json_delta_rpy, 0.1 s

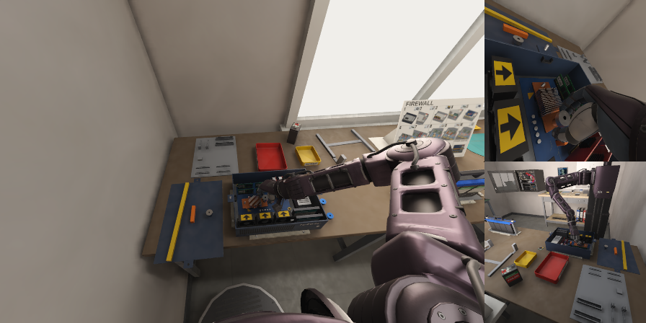R 442 -183 58, -1 -1 -100, 87 49 -2, 28, tips 12 19 105, 20 59 105, 6 60 105, -8 34 55, -18 33 49. Base. Head -12 48. Camera 127 -20 661, 66 -14 -74, -21 -98 0

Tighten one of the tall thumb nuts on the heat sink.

{"arm": {"position": {"x": 1.1, "y": 0.0, "z": 0.7}, "rotation": {"roll": 0.0, "pitch": -0.2, "yaw": 2.5}}}
